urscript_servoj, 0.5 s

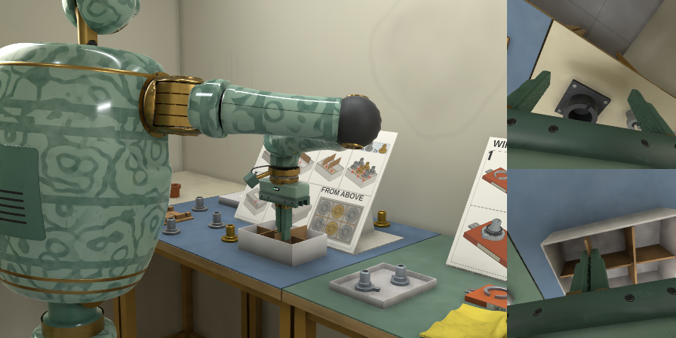R joints 89 77 -101 135 101 -92 102, 336 -313 54, 0 0 -100, 26 96 0, 2. L joints 104 68 -106 109 117 -94 70, 452 353 96, 0 -1 -100, -1 100 -1, 110. Torso joints 297. Base. Camera -888 -965 471, 84 50 -19, 51 -86 0
servoj([1.5609, 1.3467, -1.7680, 2.3519, 1.7662, -1.6059, 1.7862]) # right
rq_move(251) # right
servoj([1.8085, 1.1812, -1.8416, 1.9038, 2.0366, -1.6387, 1.2197]) # left
rq_move(0) # left
set_torso([0.297])
set_base([0.000, 0.000, 0.0000])

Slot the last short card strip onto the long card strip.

servoj([1.5274, 1.3338, -1.7785, 2.3343, 1.7157, -1.5691, 1.7767]) # right
rq_move(255) # right
